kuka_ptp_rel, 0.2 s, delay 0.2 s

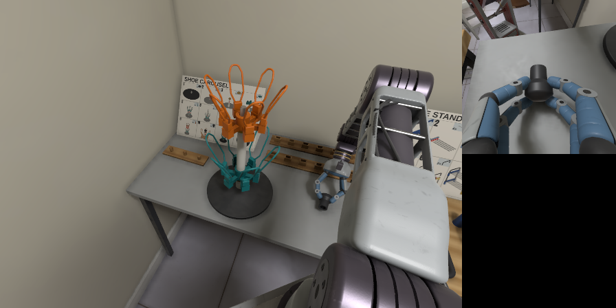R joints 45 76 70 2 80 -88, 594 -336 1, -48 54 -70, 75 67 0, 25, tips 20 -20 145, 18 21 145, -18 18 145, -18 -19 145. Torso joints 483. Base. Head -19 44. Camera 252 163 698, 68 -23 -69, -32 -95 0

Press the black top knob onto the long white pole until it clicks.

PTP_REL {A1 0.00, A2 -0.15, A3 0.10, A4 0.00, A5 0.05, A6 0.00}
GRIP(9.9)
